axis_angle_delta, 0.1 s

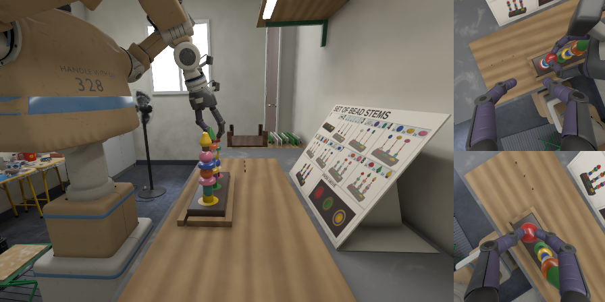R 383 75 188, 23 32 -92, 82 -57 0, 17, tips 0 -16 146, 0 17 147. L 350 162 272, 37 -14 -92, -35 -94 0, 44, tips 0 31 146, 0 -30 147. Base. Camera 465 -577 300, -6 97 -25, 100 6 -2

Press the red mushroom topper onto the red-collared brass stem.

right position: 0.0 -0.1 -0.7; rotation: -0.65 0.72 0.23 0.3; gripper: 1.6; thumb: 0.0 0.0 0.0; index: 0.0 -0.1 0.0
left position: 0.0 0.0 0.0; rotation: 0.27 -0.56 -0.79 0.1; gripper: 4.4; thumb: 0.0 0.0 0.0; index: 0.0 -0.1 0.0
base: 0.0 0.0 0.0
